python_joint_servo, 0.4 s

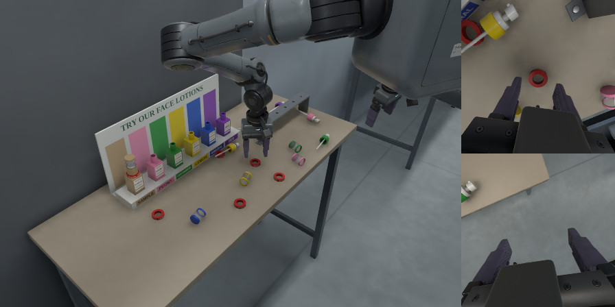R joints -29 10 -7 129 -5 -89 1, 299 -238 933, 19 -6 -98, 25 -96 11, 94. L joints 64 42 -108 102 -59 -26 128, 358 209 868, 0 0 -100, -31 -95 0, 53. Torso joints 578. Base. Camera -517 669 1611, 73 -31 -60, -39 -92 0
right.servo_j([-0.501, 0.182, -0.122, 2.249, -0.082, -1.551, 0.018])
right.gripper.move(0.094)
left.servo_j([1.120, 0.729, -1.879, 1.786, -1.024, -0.449, 2.234])
left.gripper.move(0.053)
torso.move(0.578)
base.move(0.000, 0.000, 0.000)

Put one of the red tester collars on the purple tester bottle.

left.servo_j([1.087, 0.693, -1.917, 1.702, -0.946, -0.445, 2.183])
left.gripper.move(0.024)
